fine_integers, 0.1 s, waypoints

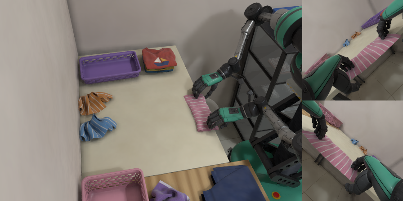R 456 -223 763, 40 6 -91, 89 19 41, 52, tips 15 14 124, 21 80 125, 4 81 126, -13 80 122, -28 82 109. L 454 -27 765, 37 -9 -93, -90 22 -38, 49, tips 15 -15 124, 21 -79 125, 4 -79 125, -13 -79 122, -28 -81 110. Base. Camera 926 780 1772, -15 -70 -69, -98 20 0
45584,-22318,76320,17889,21887,4514,5164,1496,1382,12435,2087,8019,12518,398,8073,12558,-1267,8018,12185,-2774,8221,10937,45428,-2682,76493,-17737,22551,-4407,4921,1495,-1494,12402,2106,-7889,12511,418,-7940,12509,-1272,-7933,12169,-2784,-8113,10961,0,0,0

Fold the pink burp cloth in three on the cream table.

45626,-22278,76043,17162,21144,5826,4839,1496,1683,12435,2087,7814,12518,400,8035,12575,-1267,7665,12185,-2774,7869,10937,45492,-2740,76234,-17219,21895,-5496,4528,1495,-1794,12402,2106,-7689,12511,419,-7877,12530,-1272,-7582,12169,-2784,-7813,10961,-39,4,-4
